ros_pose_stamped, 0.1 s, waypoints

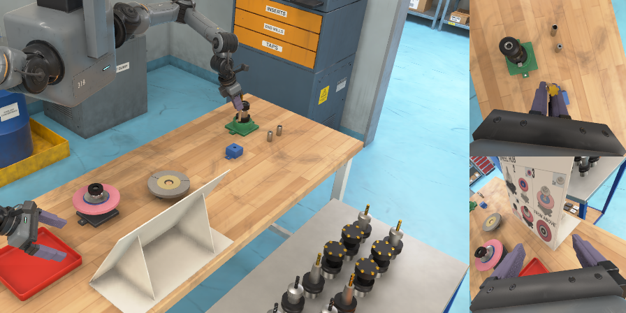R 280 -469 208, 58 53 -62, 56 -81 -17, 94. L 406 488 178, 28 30 -91, 74 -67 1, 10. Base. Camera 974 -1225 1118, -26 79 -55, 93 36 8
right_pose: {position: {x: 0.2803, y: -0.4687, z: 0.2081}, orientation: {x: -0.869, y: -0.233, z: -0.386, w: 0.203}}
right_gripper: {position: 0.0940}
left_pose: {position: {x: 0.4060, y: 0.4877, z: 0.1784}, orientation: {x: -0.894, y: -0.396, z: -0.193, w: 0.080}}
left_gripper: {position: 0.0104}
base: {forward: 0.0000, left: 0.0000, turn_left: 0.000}

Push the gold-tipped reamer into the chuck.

right_pose: {position: {x: 0.2802, y: -0.4684, z: 0.2087}, orientation: {x: -0.869, y: -0.233, z: -0.386, w: 0.203}}
left_pose: {position: {x: 0.3933, y: 0.5537, z: 0.2075}, orientation: {x: -0.856, y: -0.472, z: -0.182, w: 0.100}}
left_gripper: {position: 0.0000}
base: {forward: 0.0001, left: -0.0003, turn_left: 0.000}
